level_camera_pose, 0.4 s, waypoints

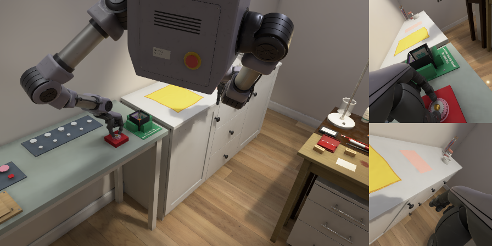R 270 747 1396, 0 100 0, 36 0 93, 96, tips 15 -12 123, 26 105 124, 5 106 125, -16 106 122, -40 102 103. L -239 830 1120, 11 99 -9, -49 -2 -87, 8, tips 15 -29 123, 22 -61 124, 5 -44 68, -12 -41 60, -27 -39 54. Base. Camera 872, 5 55 83, 100 -10 0
R568687599500600500536500593096t500500500i500500500m500500500r500500500l500500500 L440708530511599491451498413008t500500500i500500500m500500500r500500500l500500500 B500500500

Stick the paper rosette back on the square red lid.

L440708530511599491451498413005t500497501i500500501m500500506r500501506l500501505
